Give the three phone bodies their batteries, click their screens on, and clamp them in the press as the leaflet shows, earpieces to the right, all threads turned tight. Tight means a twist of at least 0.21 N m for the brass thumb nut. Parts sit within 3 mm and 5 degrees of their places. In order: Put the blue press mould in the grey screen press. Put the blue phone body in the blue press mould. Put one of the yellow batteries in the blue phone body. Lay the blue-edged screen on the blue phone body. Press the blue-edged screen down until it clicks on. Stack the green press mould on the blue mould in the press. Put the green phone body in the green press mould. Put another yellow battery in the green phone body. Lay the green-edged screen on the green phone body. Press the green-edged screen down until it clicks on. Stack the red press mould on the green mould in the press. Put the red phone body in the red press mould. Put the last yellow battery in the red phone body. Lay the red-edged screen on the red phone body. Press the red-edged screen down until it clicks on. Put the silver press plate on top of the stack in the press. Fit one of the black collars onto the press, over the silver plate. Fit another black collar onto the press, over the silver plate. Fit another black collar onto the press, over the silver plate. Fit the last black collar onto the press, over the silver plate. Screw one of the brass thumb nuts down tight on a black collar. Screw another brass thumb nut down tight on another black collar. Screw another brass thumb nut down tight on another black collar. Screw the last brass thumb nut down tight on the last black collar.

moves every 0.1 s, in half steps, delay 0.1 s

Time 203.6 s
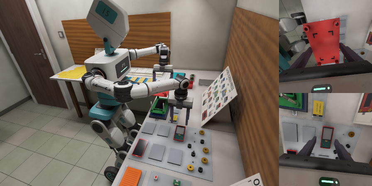C530 R545658425499600500594501465073e475584400 L529639497491597477594500465109e537588586

R502528491 L484520463
R502510500 L492530483
L499520496
hold
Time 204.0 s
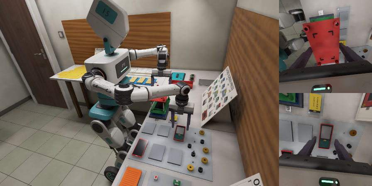C530 R546665422500600500594500465073e475587399 L525643487491597477594500465109e539590577

L500500500
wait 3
L498498500
L496498501
hold
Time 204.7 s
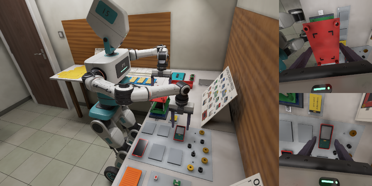C530 R546665422500600500594500465073e475587399 L525644487491597476594500465109e539590577

hold
hold
L502510500
L500518500
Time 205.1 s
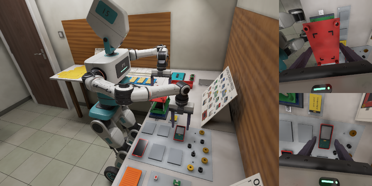C530 R546665422500600500594500465073e475587399 L525644487491597476594500465109e539590577

L500522500498502500500
L500518500
L500510500
hold
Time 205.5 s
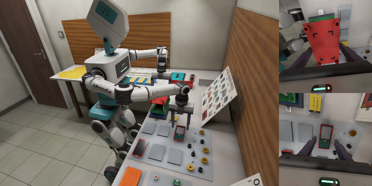C530 R546665422500600500594500465073e475587399 L525648487491597476594500465109e539593578

hold
hold
L502516500e500498498
L502536500
L502548500
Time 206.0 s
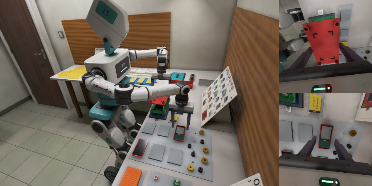C530 R546665422500600500594500465073e475587399 L525650487491597476594500465109e539593578

L500550500
L500544500
L500534500
L502518500
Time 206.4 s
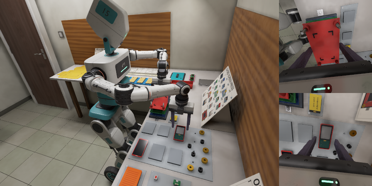C530 R546665422500600500594500465073e475587399 L525660487491597476593500464109e539598578

hold
hold
R500514500
R500528498500498500500
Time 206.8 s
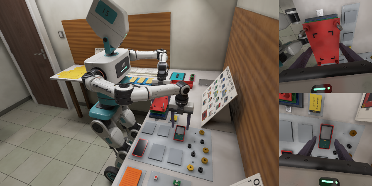C530 R546665422500600500594500465073e475587399 L525662487491597476594500465109e538599578

R500536498
R500534500
R500532500
R500528500
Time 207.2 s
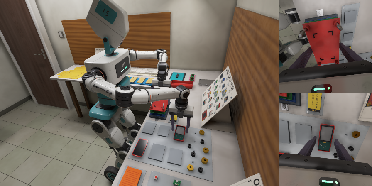C530 R546671422500600500594500466073e476590400 L525662487491597476594500465109e538599578

R500516500
hold
hold
R500500500500500500471 L500502500500500500513
hold
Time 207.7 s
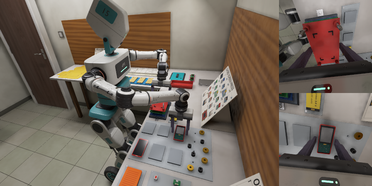C530 R546675422500600500594500466073e476592400 L525662487491597476594500465109e538599578

hold
hold
hold
hold
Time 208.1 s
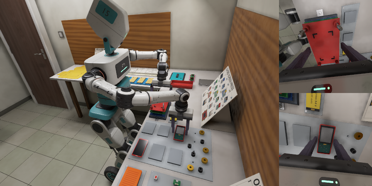C530 R546675422500600500594500466067e476592400 L525662487491597476594500465122e538599578

R500496500 L500496502
R500476502 L500474502
R499452506 L501450506502500500500
R491436526 L508440527504500499500
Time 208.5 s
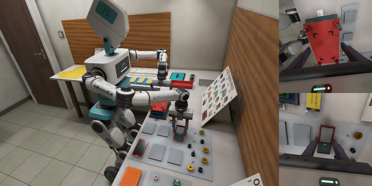C530 R546673422500600500594500466058e476591400 L525660487491597476594500465122e539598579

R484432548 L515440552506500499500
R477432566 L520444575507500496500
R475434575e501482504 L523450589509500496500e483464563
R474436579e510462516 L527458597512500498500
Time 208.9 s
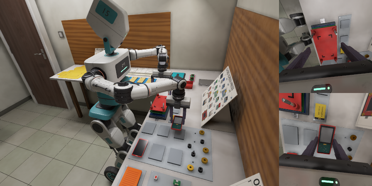C530 R543659431501600500594499466058e475584399 L528647498493598479594499465122e537591586

R474438579 L529468600512500498500
R475442583 L531480606511500496500
R473448585 L531488608513500495500
R470456590 L529492606514500497500
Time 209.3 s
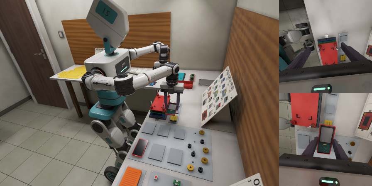C530 R538647447500600500594499466058e477576404 L533640516495599486594500465122e531587602

R470466592 L528494604512500498500
R469478594 L530494604511500496500e455496559
R469490594 L529494600511498496500e454494555
R472510590502502500500 L523494581510498498500
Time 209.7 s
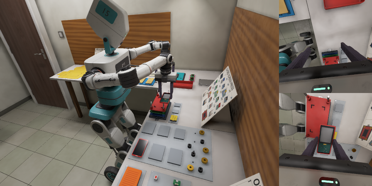C530 R531638469500600499594500466058e482571412 L540638542498600495594500465122e522587617

R476534579 L516496558508500498500
R481562555 L508498529
R489578533e519530521
R495570513
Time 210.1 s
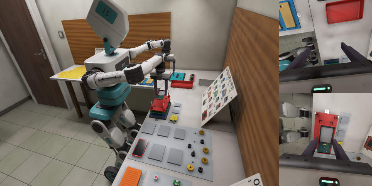C530 R525645486500600500594500465058e488573421 L544637556500600499594500466122e516587623

R499552504
R500528500 L500500500
hold
hold
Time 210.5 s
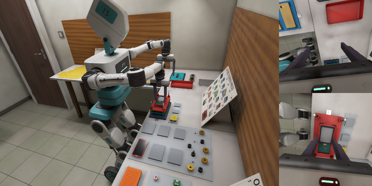C530 R525657488500600500594500465058e490578422 L544637556500600500594500466122e516587623

hold
R502506498
R502514498
R502518498500498500500
R500514500
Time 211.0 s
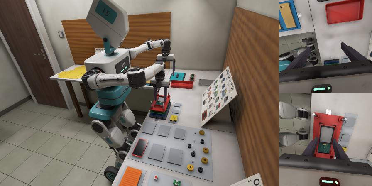C530 R525658487500600500594500465058e490579422 L544637556500600500594500466122e516587623

R500508500
hold
hold
R500502500500500500513
hold
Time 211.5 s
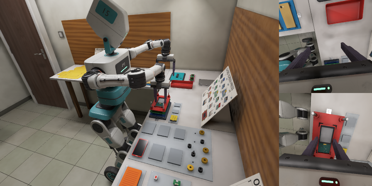C530 R525660487500600500594500466058e490580422 L544637556500600500594500466122e516587623

hold
hold
hold
hold
R500494500 L501500496500500500460
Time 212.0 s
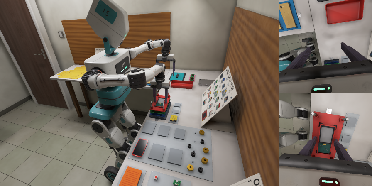C530 R525660487500600500594500466071e490580422 L544637556500600500594500466122e516587623

R500474500 L500504471500500500460
R497452495 L500508443500500500460
R489446476 L499512416
R480450455 L499512400
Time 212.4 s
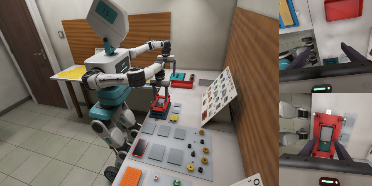C530 R525655487500600500594500466071e489577421 L544638549500600500594500466122e520587619

R471456432 L500514392
R464458418 L499514390498500498460e550494406
R461458412 L499514390498500498460e542494401
R459460413 L499512390500500500476e536494398
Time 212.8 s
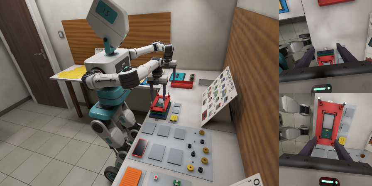C530 R519645473501600500594499466071e480573408 L544641527500600500594500466082e532586600

R459460411 L499514390
R461462410e424486442 L501514389498500498500
R460468408 L501514389
R458478407 L500514392
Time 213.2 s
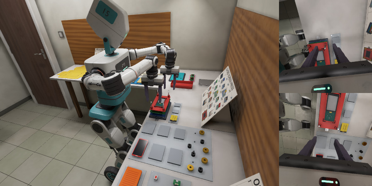C530 R510636454501600501594499466071e464570394 L544644502500600501594501466058e539586576

R457488405 L500516392
R457498405 L501516389
R458510407 L502518391
R461518412 L501526398e473506399
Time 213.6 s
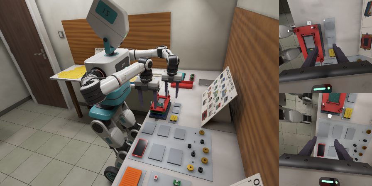C530 R501633433501600501594499466071e445574383 L544647478499600501594501466058e538587553

R469520431498500502500 L502550414e472516414
R477516452 L502568434
R489510476 L502570463
L503556485
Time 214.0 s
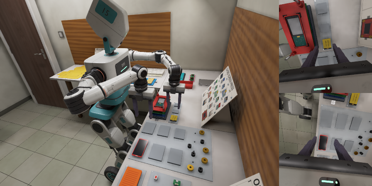C530 R494637418500600501594500466071e431579378 L543657459499600501594501466058e532591533

L503532497
hold
hold
hold
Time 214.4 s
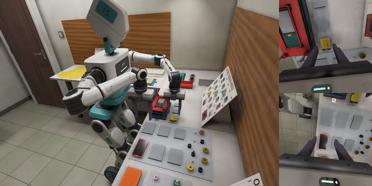C530 R493637417500600500594500466071e430579378 L544665457500600500594500466058e531595531

L502514500
L502528500
L500536500
L500534502
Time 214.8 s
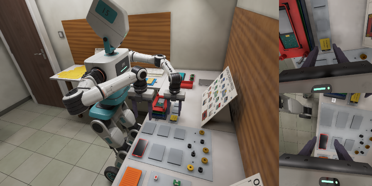C530 R493637417500600500594500466071e430579378 L544667457500600500594500466058e531597531

L500532502
L502526500
L500516500
hold
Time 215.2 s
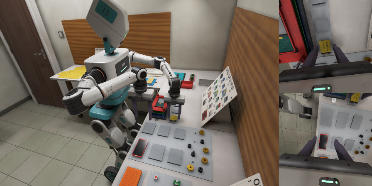C530 R493637417500600500594500466071e430579378 L544675458500600500594500466058e530601531

hold
L502500500500500500471
hold
hold
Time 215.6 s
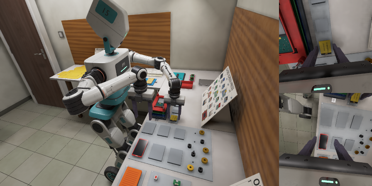C530 R493637417500600500594500466071e430579378 L544676458500600500594500466058e530601531

hold
hold
hold
L500496500
L500472500
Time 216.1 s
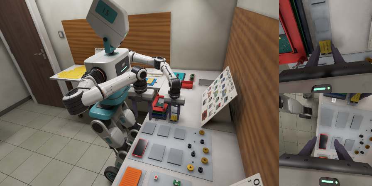C530 R493637417500600500594500466071e430579378 L544676457500600500594500466043e530601531

L500444500e506464501
Re498498500 L498420502
L494412509
L485426528
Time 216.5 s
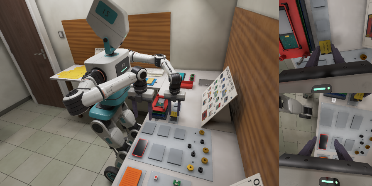C530 R493637417500600500594500466071e430579378 L544668458500600500594499466043e531595532

L476454550
L466478571
L457494589
L453496596
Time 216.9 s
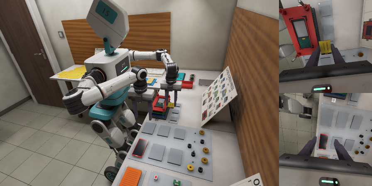C530 R493637417500600500594500466071e430579378 L540654465501600499594499466043e536589543

L452492594
L458494580
L467500564
L480516539
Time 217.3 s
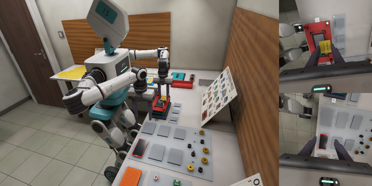C530 R493637417500600500594500466071e430579378 L530652487501600499594499466043e539590562

L492528518
L497524507
hold
hold
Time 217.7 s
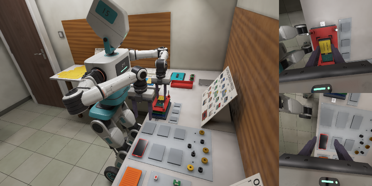C530 R493637417500600500594500466071e430579378 L527656492500600500594500466043e540592567

hold
L502506498e502494498
L501512496
L500514498
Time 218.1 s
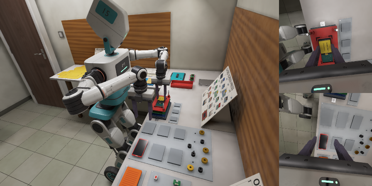C530 R493637417500600500594500466071e430579378 L527657492500600500594500466043e540592566

L500514500
hold
L500502500500500500510
L500502500500500500509
hold
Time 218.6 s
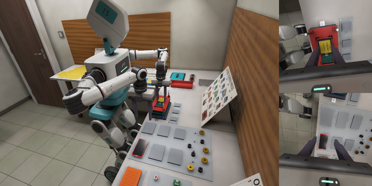C530 R493637417500600500594500466071e430579378 L527659492500600500594500466043e540593566

hold
hold
hold
L500500500
L500496500
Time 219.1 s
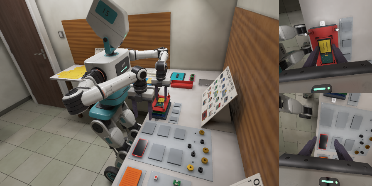C530 R493637417500600500594500466071e430579378 L527659492500600500594500466052e540593566

L500490500500500500468
hold
L500496500
hold
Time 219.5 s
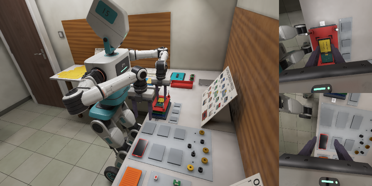C530 R493637417500600500594500466071e430579378 L527658492500600500594500466044e540592566

hold
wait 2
L500506500
L500510500
L500512500
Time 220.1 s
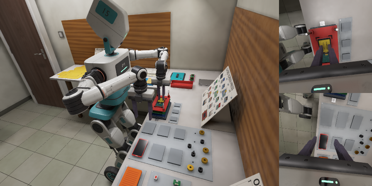C530 R493637417500600500594500466071e430579378 L527658492500600500594500466020e540592566

L500508500
L500504500
L500504500
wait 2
R497524495500500500503 L501482504
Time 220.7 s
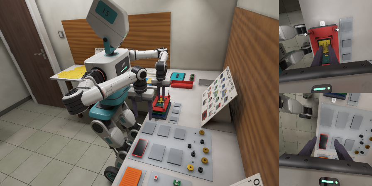C530 R493637417500600500594500466071e430579378 L527659492500600500594500466020e540593566

R494552489 L502462512
R489574486 L509458531
R488582484 L515466552
R489572486 L522472575
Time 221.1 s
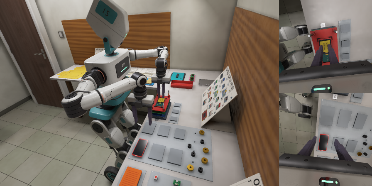C530 R492647415500600500594500466074e427583377 L528653495500600500594500465020e540590570

R492552490 L525474589
R495526495 L524476595
R498508498 L524478595e472488592
L526478595e466490591
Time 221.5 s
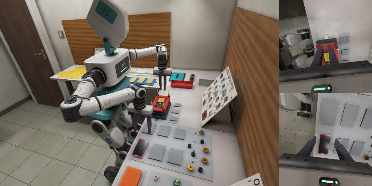C530 R490659413500600500594500466074e424587377 L533648514500600499594500466020e537589589

L526476595e461494586
L526476595e456494581
L524478593
L525478591
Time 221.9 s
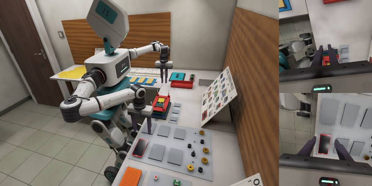C530 R490659413500600500594500466074e424587377 L538642534500600499594500465020e528587608

L525478587
L519482570
L512488549
L507494525
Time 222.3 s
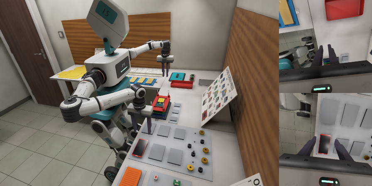C530 R490659413500600500594500466074e424587377 L543638552500600499594500465020e518587621

hold
hold
L500502500
R500504500
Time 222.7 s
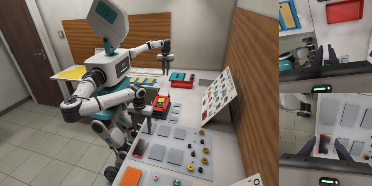C530 R490659413500600500594500466074e424587377 L544637555500600500594500466020e516587623

R502526500
R502550500e511506502
R500560500
R500556500
